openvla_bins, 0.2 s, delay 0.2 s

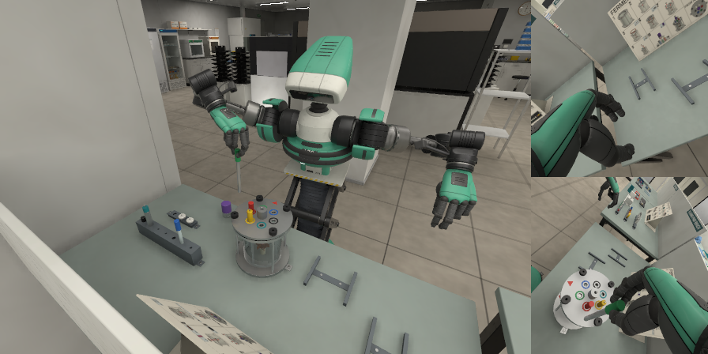R -87 -78 736, 0 87 50, 80 30 -52, 9, tips 15 34 124, 24 57 125, 6 58 125, -10 43 56, -22 42 51. L 480 112 668, 0 86 51, 45 -45 77, 46, tips 15 -16 124, 24 -77 125, 6 -77 125, -10 -40 66, -22 -39 60. Base. Camera 703, -1 -86 -51

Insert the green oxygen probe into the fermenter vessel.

146 137 130 128 110 119 0 128 128 128 128 128 128 128 128 128 128 128 128 128 128 128 128 128 128 128 128 128 122 128 128 128 128 128 128 128 128 128 128 128 128 128 128 128 128 128 128
